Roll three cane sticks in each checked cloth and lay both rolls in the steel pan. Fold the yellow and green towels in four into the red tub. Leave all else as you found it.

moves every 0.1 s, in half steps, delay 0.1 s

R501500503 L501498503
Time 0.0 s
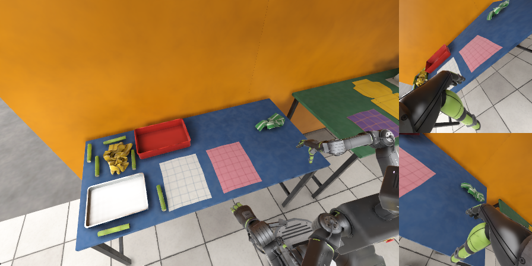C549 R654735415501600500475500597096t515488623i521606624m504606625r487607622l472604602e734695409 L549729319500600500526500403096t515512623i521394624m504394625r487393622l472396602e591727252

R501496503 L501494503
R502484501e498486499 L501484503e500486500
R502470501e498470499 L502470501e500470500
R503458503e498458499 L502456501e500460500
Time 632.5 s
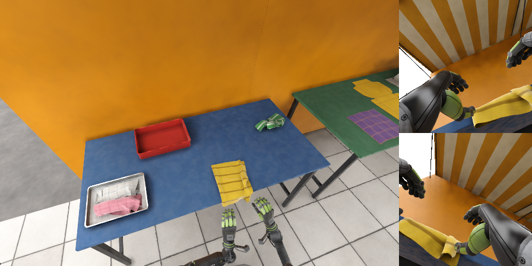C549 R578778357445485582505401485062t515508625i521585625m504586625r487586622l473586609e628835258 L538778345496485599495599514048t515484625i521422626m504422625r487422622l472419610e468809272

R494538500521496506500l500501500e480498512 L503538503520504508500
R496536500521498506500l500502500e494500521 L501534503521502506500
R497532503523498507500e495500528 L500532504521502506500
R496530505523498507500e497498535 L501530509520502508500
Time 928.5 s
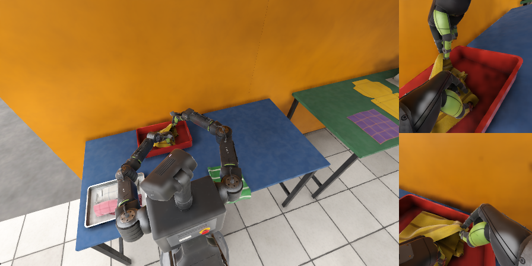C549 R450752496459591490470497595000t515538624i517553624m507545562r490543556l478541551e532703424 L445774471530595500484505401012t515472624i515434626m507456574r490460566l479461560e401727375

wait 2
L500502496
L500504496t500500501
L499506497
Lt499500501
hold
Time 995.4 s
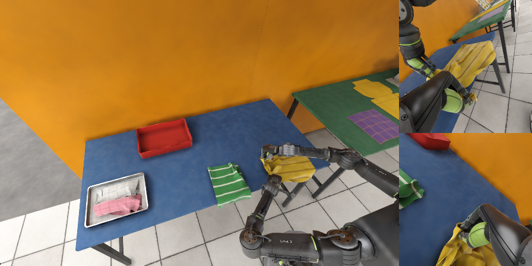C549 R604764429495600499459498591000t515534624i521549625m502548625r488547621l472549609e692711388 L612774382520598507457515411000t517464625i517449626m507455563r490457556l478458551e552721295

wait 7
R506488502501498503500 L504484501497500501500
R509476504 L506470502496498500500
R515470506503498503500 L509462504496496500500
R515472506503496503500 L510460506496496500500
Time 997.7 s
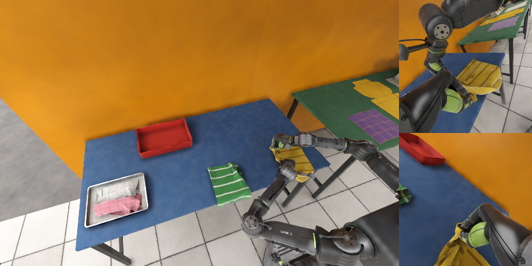C549 R619747438485599504450488586000t515534624i521549625m502548625r488547621l472549609e715705398 L627743390526596506470514406000t517464625i517449626m507455563r490457556l478458551e555716314

R535492514 L542474512500494500500
R537492515501496503500 L544476513502494501500
R535494514501496503500e536498506 L545480511500494500500e519490544
R534496513501496503500e535498503 L544484509500494500500
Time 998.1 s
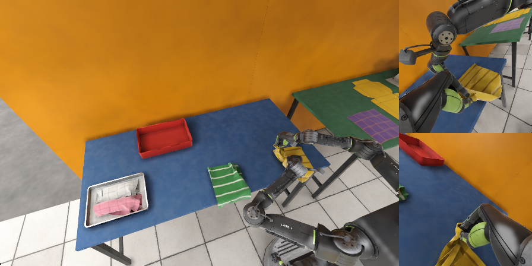C549 R625746440482598504448487584000t515534624i521549625m502548625r488547621l472549609e721705399 L635738393525597507474514404000t517463625i517449626m507455563r490457556l478458551e558715321

R522496509501498503500t503530487e521502502 L528490505
R510498502e511502500
hold
hold
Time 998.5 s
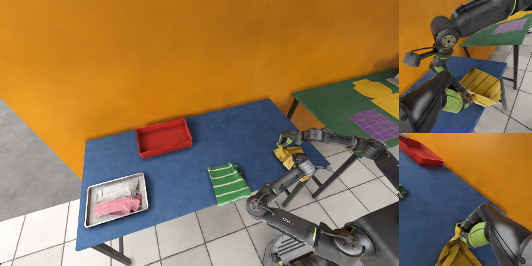C549 R630745442480598504447486583000t515534624i521549625m502548625r488547621l472549609e727705400 L641736395525597508477514404000t517463625i517448626m507455563r490457556l478458551e561714327

hold
hold
hold
hold
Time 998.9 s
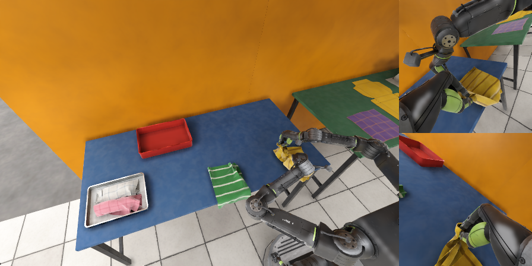C549 R630745442480598504447486584000t515534624i521549625m502548625r488547621l472549609e727705400 L640736395525597508477514404000t517463625i517448626m507455563r490457556l478458551e561714327

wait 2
R517504505 L519504501
R534510507 L536510506497500501500
R544514509498500499500 L545514507496500500500
R545514507499498497500 L545518505
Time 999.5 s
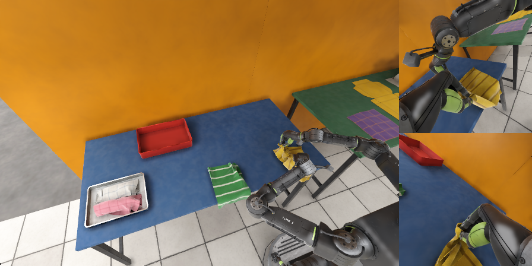C549 R634747443481598504447486583000t515534624i521549625m502548625r488547621l472549609e732706400 L645738396525597507477513404000t517463625i517448626m507455563r490457556l478458551e565715333

R543516506499498497500 L543522504
R541520505 L543524504497502501500
R541522505498500499500 L543528504
R543524506498500499500 L543532504498500499500
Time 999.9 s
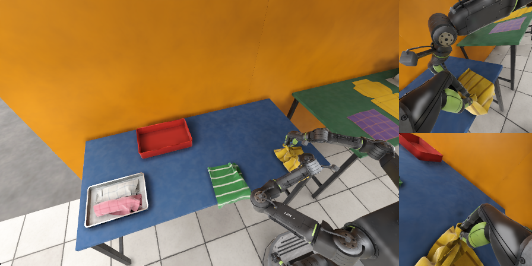C549 R643751444482598502446488583000t515534624i521549625m502548625r488547621l472549609e740709399 L654742398524597505476511404000t517463625i517449626m507455563r490457556l478458551e571718339

R545528507497500497500e532506495 L545538505496498500500
R545534505498500495500e530508495 L548544504
R546538503497502497500e530510495 L549550500496500500500
R544542502497502497500 L549556500496500500500
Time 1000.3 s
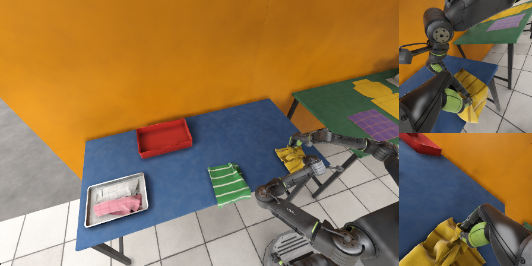C549 R652756445484599501446491583000t515534624i521549625m502548625r488547621l472549609e745710398 L663750399524597503477509403000t517464625i517449626m507455563r490457556l478458551e577722344

R538536502498502495500 L543556500496498500500
R532532502498502495500 L536550497496498500500e532524512
R522528500 L525544497e523518507
R515524499499502497500 L520538497497500501500
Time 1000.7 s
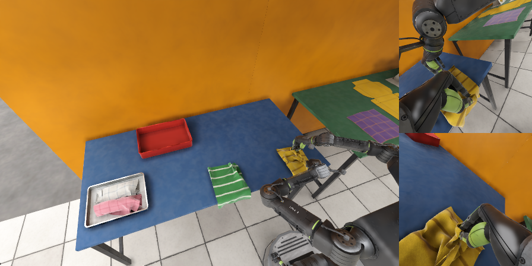C549 R661766446487599498447495584000t515534624i521549625m502548625r488547621l472549609e751713397 L673762400523597500478505403000t517464625i517449626m507455563r490457556l478458551e586729348

R513520499499502497500 L516536498496500500500
R511518500499502497500 L515532495496500500500
R509516499499502497500 L510530495497498501500
R507512498499502497500 L510526495497498501500
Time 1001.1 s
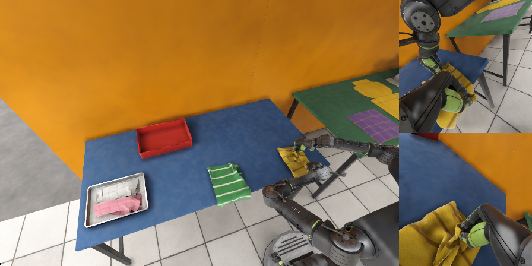C549 R664770446489599497448496585000t515534624i521549625m502548625r488547621l472549609e752714396 L676769400523597498479503402000t517464625i517449626m507455563r490457556l478458551e589732348

R504510500499504497500 L508522497496500500500
R503508499 L503518497496500500500
L501512496
hold
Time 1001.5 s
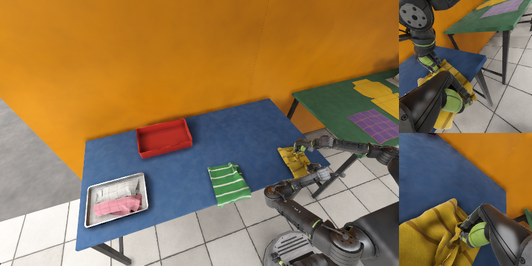C549 R665773446490599496450498586000t515534624i521549625m502548625r488547621l472549609e752715396 L677774400522597495480500402000t517464625i517449626m507455563r490457556l478458551e591734348

hold
hold
R483470495502500501500 L481472493503502499500
R465444491503498503500 L462444492505502498500
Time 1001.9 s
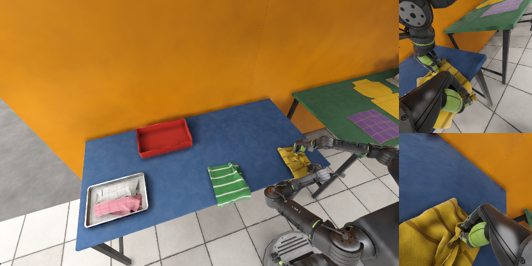C549 R665773446490599496450498586000t515534624i521549625m502548625r488547621l472549609e752716396 L677774400522597495480500402000t517464625i517449626m507455563r490457556l478458551e591735348

R454436486503498503500 L450438491505502498500
R454444486503498503500 L449448489504502500500e452468481
R451458487503498503500 L446460490506500500500e450472474
R451474487503498503500 L444474489505500498500
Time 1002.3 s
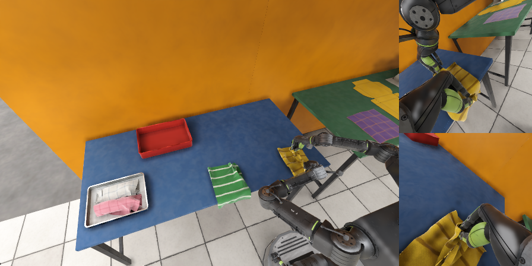C549 R656761444488599498449495586000t515534624i521549625m502548625r488547621l472549609e747712398 L667762398523597500478505402000t517464625i517449626m507455562r490457556l478458551e582729345

R446486485 L440488488503502499500
R441496486502498501500 L435498485
R437500484e440498505 L429502483500502500500
R437502484e444496502 L427502482
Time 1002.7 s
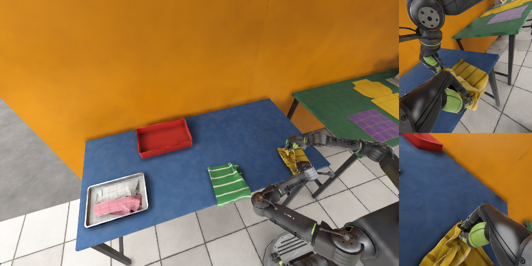C549 R644759442487599500447493585000t515534624i521549625m502548625r488547621l472549609e738711399 L653760396523597501478507403000t517464625i517449626m507455563r490457556l478458551e571726336

R441500486502498501500 L431502484500502500500
R450502485 L439504485
R458506486 L451508487
R466512489498500499500 L459514488
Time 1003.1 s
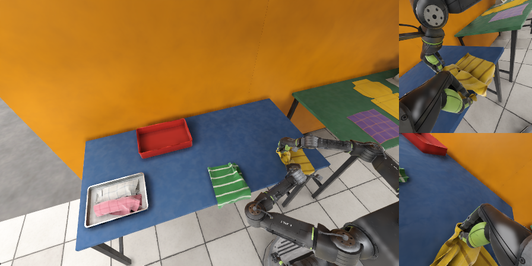C549 R631760439487599500447493584000t515534624i521549625m502548625r488547621l472549609e726711399 L639761393524597501477507403000t517464625i517449626m507455563r490457556l478458551e562724324

R471516491 L465518491497500501500
R475518492 L469520492
R481518493 L477520493
R490516494498500499500 L487518495497500501500
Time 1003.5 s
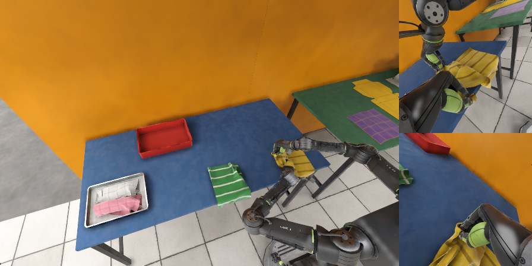C549 R624764437487599499447494584000t515534624i521549625m502548625r488547621l472549609e719713398 L631765391523597500477506403000t517464625i517449626m507455563r490457556l478458551e558723316

R503512499 L503512499
R516508502 L517508500
R530506505500502500500 L529506503e514504525
R536506506499502497500 L536504506
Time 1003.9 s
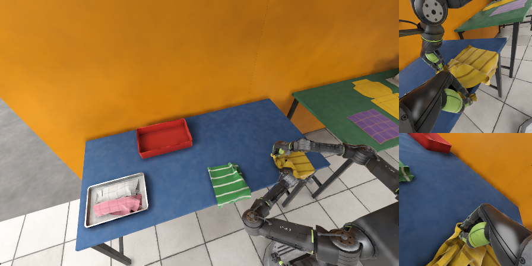C549 R626767437488599498447495585000t515534624i521549625m502548625r488547621l472549609e720715398 L632769391523597499476505403000t517464625i517449626m507455563r490457556l478458551e559725317

R538506506499502497500 L540504507497500501500
R536508506499502497500e529498503 L536506506
R532508506e523500502 L530506505
R528508505e521502502 L526508504498498499500
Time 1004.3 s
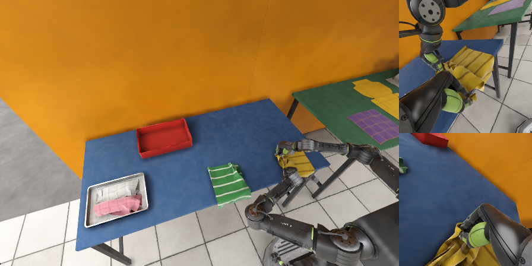C549 R634769439489599498448497585000t515534624i521549625m502548625r488547621l472549609e726715398 L640770393523597498476503403000t517464625i517449626m507455563r490457556l478458551e563727323

R525510503498502499500 L525510501497498501500
R525510503 L523510501497498501500
R523510502498502499500 L521510502497498501500
R520508504 L518510503
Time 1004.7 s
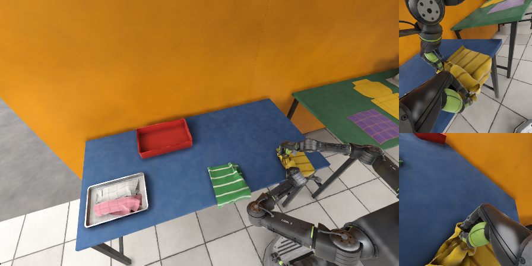C549 R638772440490599497449498586000t515534624i521549625m502548625r488547621l472549609e729716398 L644773393522597496478501403000t517464625i517449626m507455563r490457556l478458551e565729326

R513504501 L511506500
hold
L501498498498500499500
hold
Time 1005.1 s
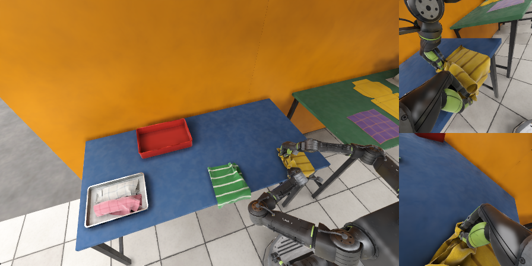C549 R641772440490599496449498586000t515534624i521549625m502548625r488547621l472549609e731716398 L646774393522597496478501402000t517464625i517449626m507455563r490457556l478458551e567730328

hold
Ri498483492
Rt502520492i499492496m502500498r499506501l498506501 Lt501480492i504518492m500501503r500501502l500501501
Rt501502498i500509500m500513501r499514501l498514501 Lt499500498i500496499m500502507r500501504l501502505
Rt500489500i500519500m501521501r500524501l499521500 Lt498513500i498481500m500501507r500504507l500501506
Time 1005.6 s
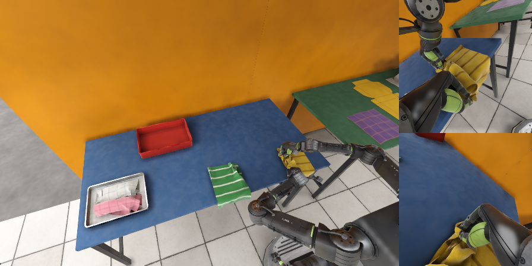C549 R641773440490599496449498586000t515535624i521550625m503550625r487550621l472552610e731716398 L646774394522597495478500402000t517463625i516448626m507455564r490457557l478459551e567730328

Rt500485500i500520500m501517500l501520499 Lt498517500i498478500m500501508r500502508l501502507
Rt499484501i500518500m501516500r501511499l502513499 Li499480500m500502504
Rt499493500i500508500m501508500r500505499 Lt500507500i500492500m500501503
Rm500504500l501502500 Li500499500m499499502l500500501
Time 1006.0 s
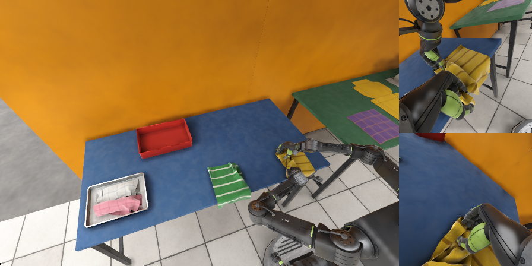C549 R640773440490599496449498586034t515522624i521572625m504570625r488570622l472573609e731717398 L646774394522597495478500402022t515479624i515427625m507458573r490460565l479461559e567730328

Lr500500501
hold
Li500501500
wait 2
R502498501
hold
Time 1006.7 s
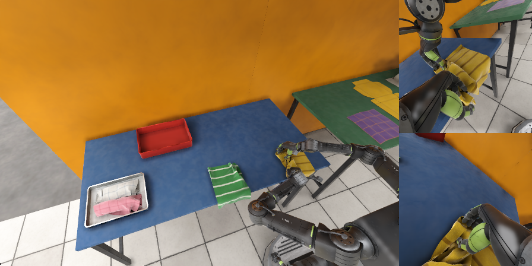C549 R641773440490599496449498586037t515521624i521573625m504572625r487572621l473575609e731717398 L646774394522597495478500402023t515479624i515427626m506456574r490460566l478461559e567730328

hold
hold
R500498500
hold
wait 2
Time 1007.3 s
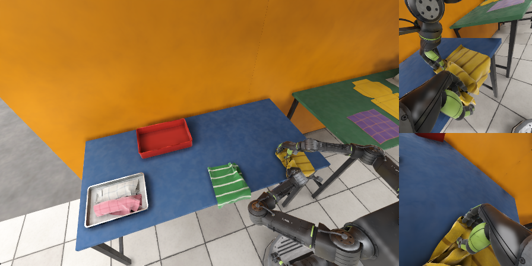C549 R640773441490599496449498586037t515521624i521573625m504572625r487572621l473575609e731717398 L646774394522597495478500402023t515479624i515427626m506456574r490460566l478461559e567730328

R500498500
R500496500
R500488500 L502490494
R500480500 L503480493
R502470501 L504470491
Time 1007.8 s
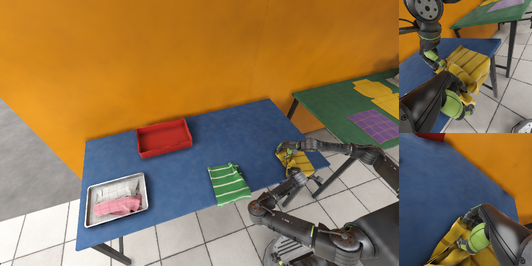C549 R640771441490599496449498586037t515521624i521573625m504572625r487572621l473575609e730716399 L646772393522597495478500402023t515479624i515427626m506456574r490460566l478461559e567730328

R502464501 L504466489
R504462501503502503500 L502462488504496500500
R509464504503502508500 L497462486507494498500
R516464508503502510500 L493464484508494497500
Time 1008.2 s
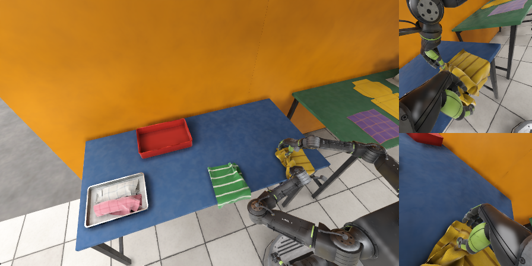C549 R641764442488599498450496587037t515521624i521573625m504572625r487573621l473575609e731713399 L646766391523597498480502402023t515479624i515427626m506456574r490460566l478461559e566728328

R522464511503502510500e530486501 L489462485510492497500
R527462513505502510500e534486500 L482460485510492497500
R533462515505500510500e539490498 L479458483508492495500
R536460518503500510500e540492496 L477458482508492495500
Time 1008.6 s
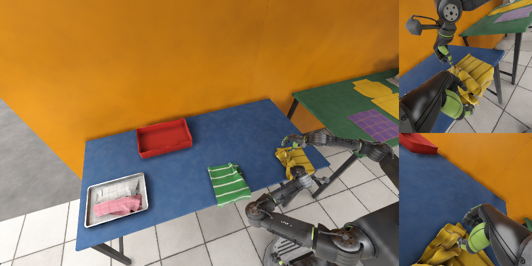C549 R645757444481598501452490587037t515521624i521573625m504572625r487573621l473575609e738711399 L643757388525597506486509401023t515479624i515427626m506456574r490460566l478461559e563725324

R537462521503502510500e538492496 L477460482508494497500
R524476511e525494497 L485474490504496500500
L495490496
R501498498500500500500
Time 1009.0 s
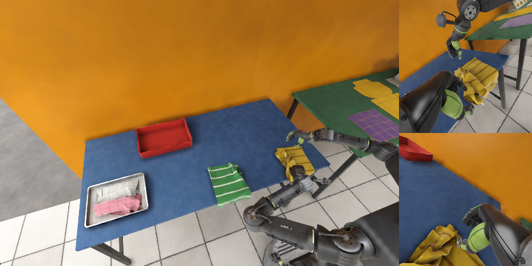C549 R651751448476597502453486587037t515521624i521573625m504572625r487573621l473575609e746709398 L639751386527596511490514402023t515479624i515427626m506456574r490460566l478461559e558722319

hold
L501498498
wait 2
R501500498
hold
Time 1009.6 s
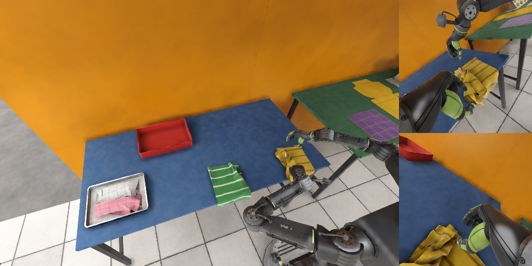C549 R651751448476597502453486587037t515521624i521573625m504572625r487573621l473575609e746709398 L639751386527596511490514401023t515479624i515427626m506456574r490460566l478461559e558722319

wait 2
Li500499500m500500501
Lt500507501i501491501m500499511r500501505l501500501
Lt500519501i502479501m499491532r499499524l501502514
Lt500527500i504473500m498462548r497474550l499490538
Lt500526498i503479498m498441539r497446551l494459547
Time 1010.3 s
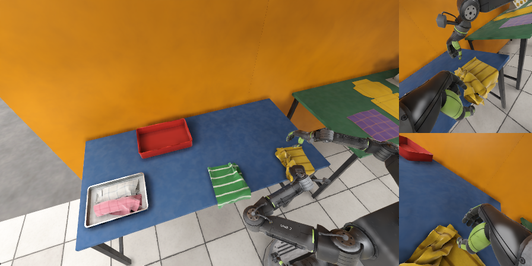C549 R651751448476597502453486587037t515521624i521573625m504572625r487573621l473575609e746709398 L639751386527596511490514401034t515486625i516418627m506456586r490462573l479462562e558722319

Lt500517497i504487497m499446519r498435531l492438530
Lm500472504l494447508
Li502497499m500489499r501481498l499472495
Lr500494498l500490496
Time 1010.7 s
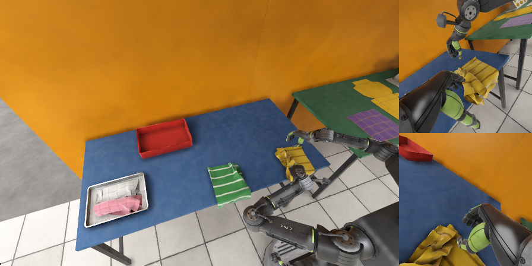C549 R651751448476597502453486587037t515521624i521573625m504572625r487573621l473575609e746709398 L639751386527596511490514401096t515512623i521395624m504397626r487397623l472403606e558722319

R504500500500496500500t501502500i500499500r500498500l500498500 L503498499500502500500t500485501i500515501m500510499r500509499l501507503
R508502501501490498500t501510499i500495499m500499500 L506496500500506500500t500483502i500517502m500512500r500511500l500507503
R516506504501484496500t501503500i500499500m500500501 L509494504499510502500t500485501i500515501m500512500r500511500l500508504
R524510505501476496500t501510498i500495499m500497500 L515494506501514503500t500489500i500512500m500512500r500512500l500508502
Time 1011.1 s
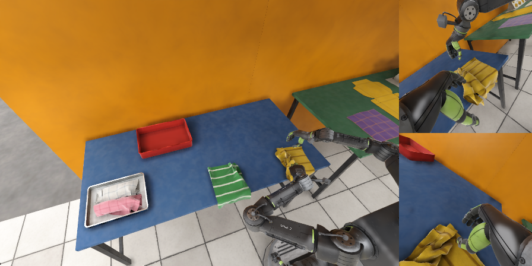C549 R651751448476597502450486585033t515523624i521571625m504572625r487571621l473573609e746709398 L639751386527596510488514402081t515501625i521407625m504403625r487403622l473405607e559722319

R528512506501472496500t500499500i500500501m500500501 L517494507501516503500t500489500i500511500m500512500r500511500l500517502e505488515
R529512507502470494500t499496501m500499500 L517494505499518504500t500487500i500511500m500512500r500511500l500515501
R528512506502468494500 L517494505499518504500t500489500i500512500m500512500r500512500l500512500
R527512508502468494500i500501500 L517494507499518504500t500491500i500505500m500512500r500512500l500503500
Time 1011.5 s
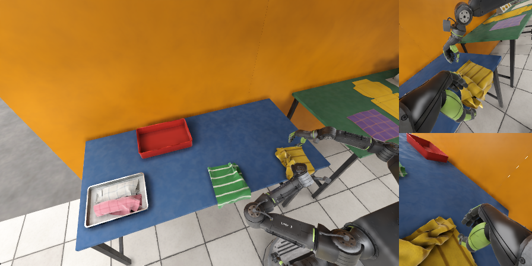C549 R658755450481598498431488572030t515526624i521569626m504571625r487571621l473573609e751710397 L643750388525597506474513404050t515485625i521422626m504418625r488417622l472423609e560720323

R528514506501470492500t500499500 L517494507499518504500t500493500i500506500m500505500r500510500l500504500
R528514506501470492500 L517494505501518503500t500497500m500505500
R526512506502468494500 L517494507501518503500i500502500m500501500
R526512506502468494500 L517494507499518504500t501492498i500506499m500504499
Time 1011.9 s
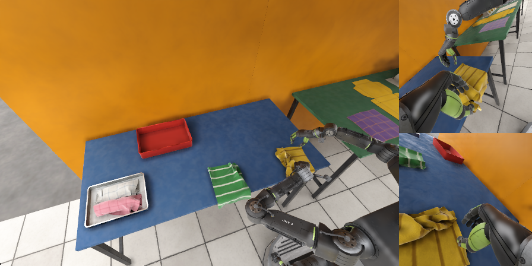C549 R663758451486599494418491556032t515523624i521570626m504571625r487571621l473573609e751712397 L646749389524597503463512408036t515478625i521429626m504427625r488428622l472427609e561719326

R526514504502470494500 L517494507499518504500t500499500i500501500m500502500
R526514506502470494500 L517494505499518504500m500501500
R526514506502468494500 L516494504499518502500
R526514504503468493500 L516494504501518503500
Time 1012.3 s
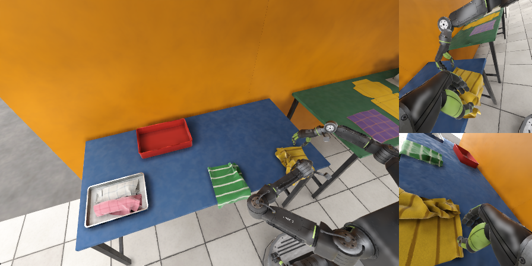C549 R669761453491599493407494536032t515523624i521570626m504571625r487571621l473573609e749715397 L650748391521598498450509414030t515475624i521431625m504430625r488429622l472427609e564717331

R526512504503470493500 L515494506500518504500i500499500
R520510504502474494500 L514494503499516504500
R518508503501480496500 L512494502499512502500
R513504501501486496500 L508496501500508500500
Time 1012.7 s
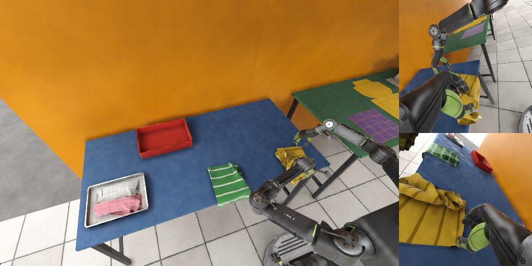C549 R675765454498600493401499512032t515523624i521570626m504571625r487571621l473573609e743716398 L653747392518598495438507422032t515477625i521430626m504430625r488429622l472427609e567716335

R509502499501490498500 L504496500500506500500
hold
R501498498 L500498500
hold
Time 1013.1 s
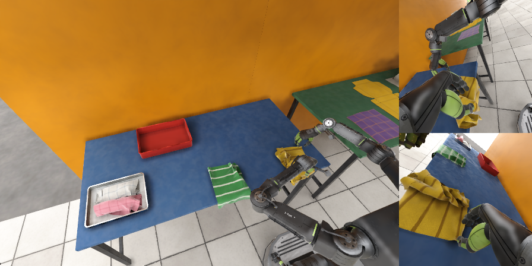C549 R676766455499600493400499506032t515523624i521570626m504571625r487571621l473573609e742716398 L654747392518598494435507424032t515477625i521430626m504430625r488429622l472427609e568716336

hold
hold
R500500496
R499504491500498500500e500498500
R500510489502494501500
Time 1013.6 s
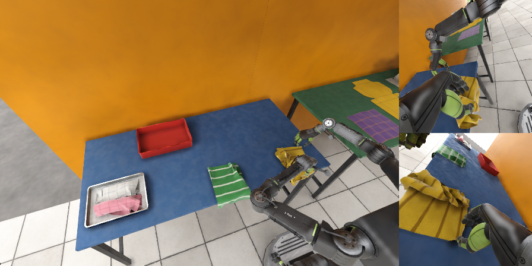C549 R676766454499600493400500506032t515523624i521570626m504571625r487571621l473573609e742716398 L654747393518598494435507424032t515477625i521430626m504430625r488429622l472427609e568716336

R498512489502492501500
R498518489502492501500
R499516491502492501500
R498518493502494501500
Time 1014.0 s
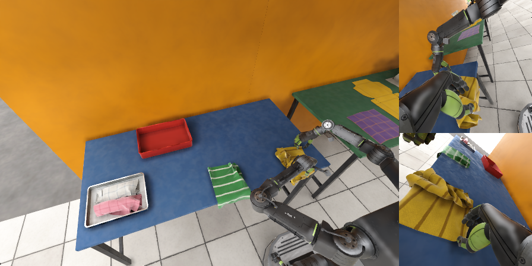C549 R676769453499600494400499500032t515523624i521570626m504571625r487571621l473573609e742717398 L654747393518598494435507424032t515477625i521430626m504430625r488429622l472427609e568716336

R498518495
R500514496
R499510497
R499508497
